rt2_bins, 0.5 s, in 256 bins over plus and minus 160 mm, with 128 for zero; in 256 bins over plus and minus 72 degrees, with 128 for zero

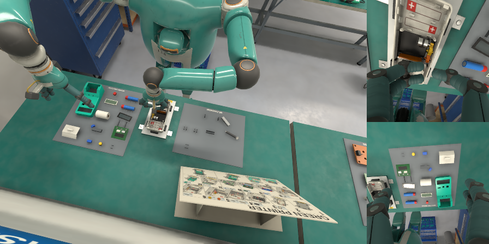R 553 -257 234, 0 0 -100, -1 -100 0, 126, tips 0 -75 146, 12 74 147, -12 74 147. L 406 -17 58, -10 -10 -99, 24 -97 7, 12, tips 0 15 130, 12 -14 131, -12 -14 131. Base. Camera 815 156 761, -46 -3 -89, -21 98 8

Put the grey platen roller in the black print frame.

0 128 128 128 128 128 128 0 128 128 128 128 128 128 128 128 128 128 128 134 128 128 128 231 128 128 128 128 128 128 128 127 128 128 128 128
